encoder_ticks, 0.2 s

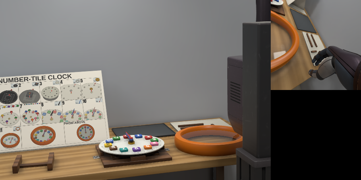R joints 70 50 -66 97 74 -63 8, 556 -158 870, 0 0 -100, 81 59 0, 19, tips 13 23 104, 20 55 105, 6 55 105, -8 34 55, -18 33 50. Torso joints 562. Base. Camera -1074 574 1276, 97 -19 -17, -20 -98 -4
2845,2619,1298,3155,2887,1329,2138,19,13,23,104,20,55,105,6,55,105,-8,34,55,-18,33,50,562,0,0,2048

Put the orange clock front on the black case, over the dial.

2828,2641,1310,3178,2912,1360,2096,33,13,14,104,20,65,105,6,65,105,-8,34,55,-17,33,50,562,0,0,2048
